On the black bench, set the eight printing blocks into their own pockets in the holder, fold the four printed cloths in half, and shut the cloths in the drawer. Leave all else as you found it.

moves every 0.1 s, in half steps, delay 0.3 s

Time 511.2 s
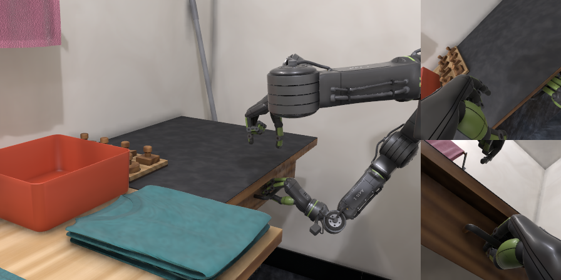C516 R546630575413523545480403510000t512545622i521547622m504548622r488547619l473551609e645592572 L538579540506600497577493437049t515497624i515410626m506456574r490460566l478461560e539530451

R482496516
R482496516
R500500502500500500500
R502498504
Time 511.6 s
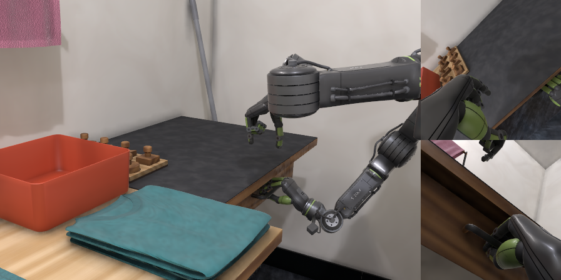C516 R544630576413523545480403510000t512545622i521547622m504549622r488547619l473551609e643591571 L538579540506600497577493437049t515497624i515410626m506456574r490460566l478461560e539530451

R500496504
Rm501493497
hold
R498496504
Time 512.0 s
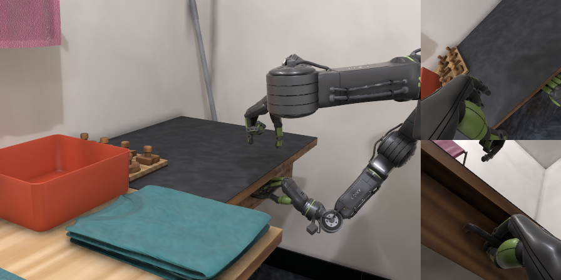C516 R544630576413523544479403510000t512547622i521548623m503550623r488547619l473551609e643591571 L538579541506600497577493437049t515497624i515410626m506456574r490460566l478461560e539530451

Rt508531481
R502494502t507526485i499488494m501496498r500502501l499502500
R508494499t504506496i500502500m500505501r500510502l499507501
R515494496t502484502i502515503m499512502r500512502l499512501
R517494492t503479502i503516502m499513502r500515501l500514500
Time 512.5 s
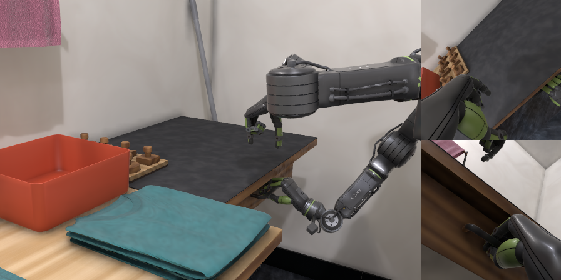C516 R544630576413523544479403510000t512547622i521548623m503549623r488547619l473551609e643592571 L538579541506600497577493437049t515497624i515410626m506456574r490460566l478461560e539530451

R515494492i502515502m500513502
R513496493t500490501m501507501r500507501l500506500
R511496495t500497500l500503500
R509496495t501500500i500500499r500502500
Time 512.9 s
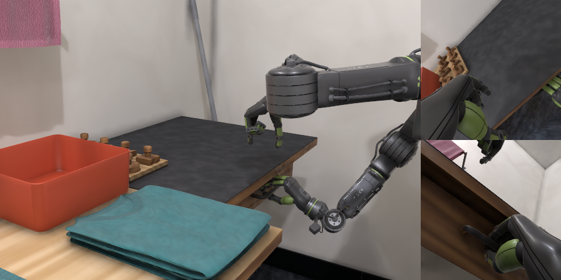C516 R546629575414523545479403510011t514535623i521561626m502560625r488560621l472563610e646592574 L538579541506600497577493437049t515497624i515410626m506456574r490460566l478461560e539530451

R506496497
Ri499499500
Rt501501500i499499500m501500499
hold
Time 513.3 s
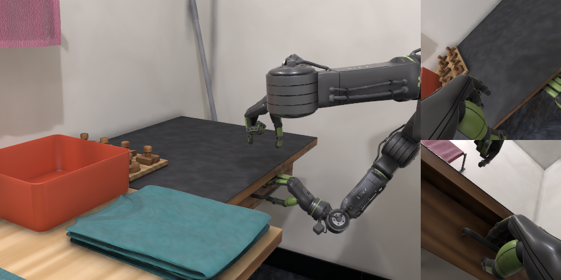C516 R548629574414523545479403510027t514526624i522568626m503567626r488567622l472569609e648593575 L538579541506600497577493437049t515497624i515410626m506456574r490460566l478461560e539530451

Rt500501501
hold
hold
R502496498m500500501
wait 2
R504498500
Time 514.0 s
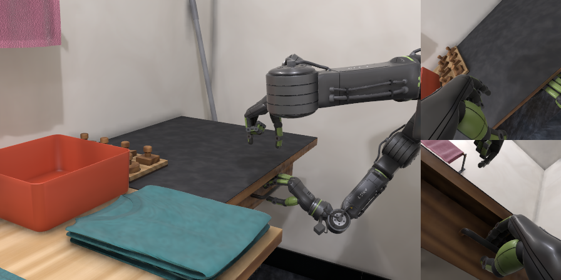C516 R549629574414523545480403510025t515527625i521567625m504567625r488567621l472570609e648593575 L538579541506600497577493437049t515497624i515410626m506456574r490460566l478461560e539530451

R513496495
R521496490
R528494483
R535494480
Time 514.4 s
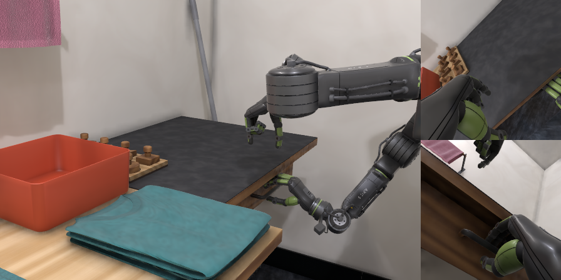C516 R549628574414523545480403510025t515527625i521567625m504566626r488567621l472570609e648593575 L538579541506600497577493437049t515497624i515410626m506456574r490460566l478461560e539530451

R541492477
R543492477
R528494485
hold
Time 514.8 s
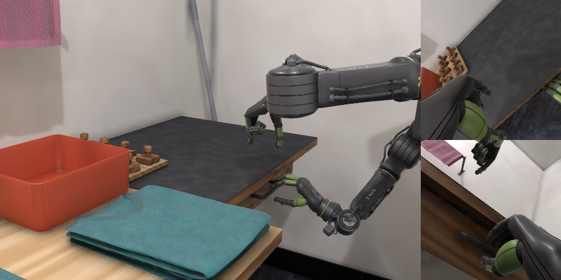C516 R556628570414523545479403511025t515527625i521567625m504567626r488567621l472570609e653595577 L538579541506600497577493437049t515497624i515410626m506456574r490460566l478461560e539530451

hold
hold
R512494501t500489500i500511500m500511500r500511500l500511500 L506494497t500512500i500487499
R524492503498498498500t500477500i500523500m500523500r500518501l499522499 L509492491t500515499i500484498
R536490506497498496500t500468500i500532500m500530500r500527501l498527495 L514488488
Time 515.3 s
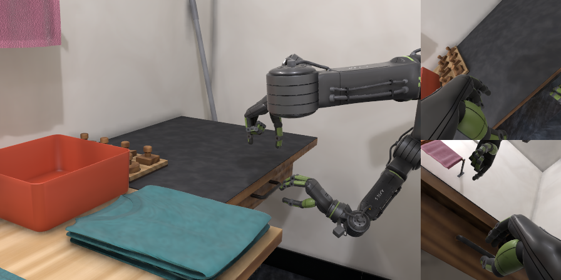C516 R560627567414523545479403511025t515527625i521567625m504567626r488567621l472570609e658596579 L538579541506600497577493437049t515497624i515410626m506456574r490460566l478461560e539530451

R541488507497498494500t500472498i500526499m500525500r500526501l500522493 L516486486
R547486508497498492500t500483497m500518499r500520499l501513494 L516486484
R549486508497498494500i500506498m500509499l501506497 L516486482
R549486508497498494500i500503499 L516486482
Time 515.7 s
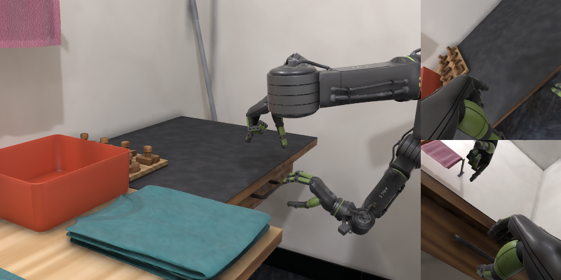C516 R565626568414525544478403512069t515505626i521590626m504589626r488586623l471591608e663596583 L540578539506600497577493437070t515511623i515395624m506456574r490460566l478461560e540529449

R550486506497496494500 L516486482
R552486506497496494500r500501500 L516484482
R549486508497498494500 L516484482
R543488507497498494500 L516486484
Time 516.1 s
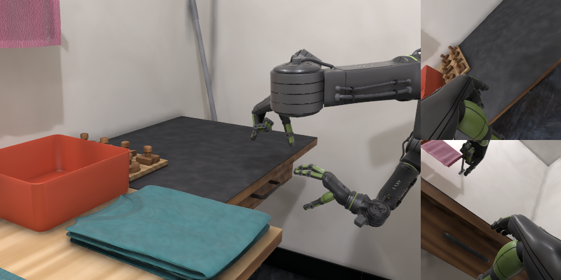C516 R575624569415532542471405514096t515488623i521605624m504606625r488606622l472604602e673594590 L543576535506600497577493437071t515512623i515395624m506456574r490460566l478461560e540528446

R537490507497498494500 L514490488498500500500
R530492506497498496500 L509492489
R522494503 L507492493
R512496501500500498500
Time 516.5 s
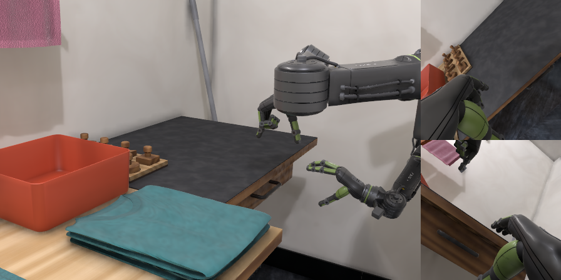C516 R585621571416538539466407516096t515488623i521606624m504606625r488607622l472604602e683591597 L546573531506600497577494437071t515512623i515395624m506456574r490460566l478461560e541527443

R504498500
hold
hold
hold
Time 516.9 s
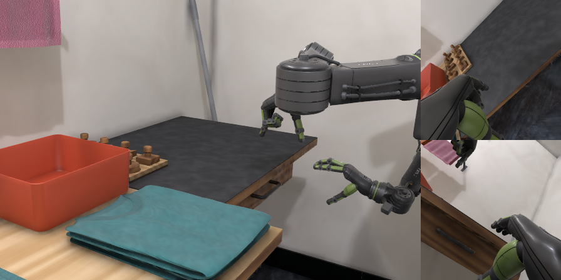C516 R590620571417541538463409517096t515488623i521606624m504606625r488607622l472604602e687589599 L548571529506600496577493437071t515512623i515395624m506456574r490460566l478461560e542526442

hold
R500500500
hold
hold
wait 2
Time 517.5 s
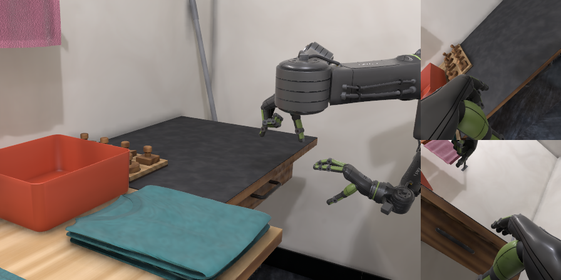C516 R590621571417541538463409517096t515488623i521606624m504606625r488607622l472604602e687590599 L547571530506600496577493437071t515512623i515395624m506456574r490460566l478461560e542526442

hold
hold
hold
hold
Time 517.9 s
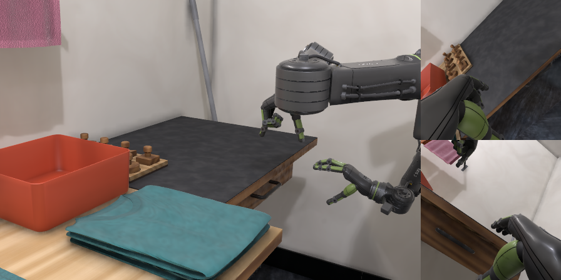C516 R590621571417541538463409517096t515488623i521606624m504606625r488607622l472604602e687590599 L547571530506600496577493437071t515512623i515395624m506456574r490460566l478461560e542526442

hold
hold
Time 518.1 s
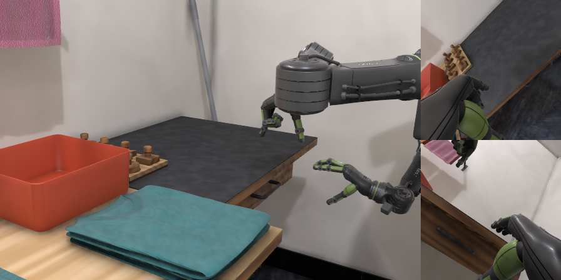C516 R590621571417541538463409517096t515488623i521606624m504606625r488607622l472604602e687590599 L547571530506600496577493437071t515512623i515395624m506456574r490460566l478461560e542526442

hold
hold
hold
hold
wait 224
done
